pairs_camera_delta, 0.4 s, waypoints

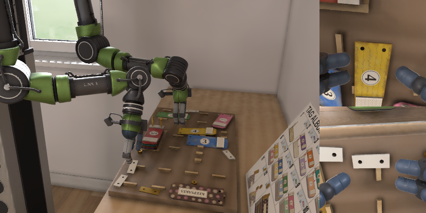R -86 153 996, -3 88 48, 16 -47 87, 50, tips 0 -34 131, 12 33 132, -12 33 133. L 87 55 1252, 7 93 36, 22 -37 90, 50, tips 0 34 131, 12 -33 133, -12 -33 133. Base. Camera 583, 1 -93 -37

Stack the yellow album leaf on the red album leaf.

R: position x=+0 y=+2 z=-1 rotation rx=-0.2 ry=+0.2 rz=+0.3 grip=+1 thumb thumb_x=+0 thumb_y=+0 thumb_z=+0 index index_x=+0 index_y=+0 index_z=+0 middle middle_x=+0 middle_y=+0 middle_z=+0 | L: position x=+12 y=+27 z=+5 rotation rx=+0.3 ry=-0.7 rz=-0.6 grip=+1 thumb thumb_x=+0 thumb_y=+0 thumb_z=+0 index index_x=+0 index_y=+0 index_z=+0 middle middle_x=+0 middle_y=+0 middle_z=+0 | base forward=+0 left=+0 turn_left=+0.0
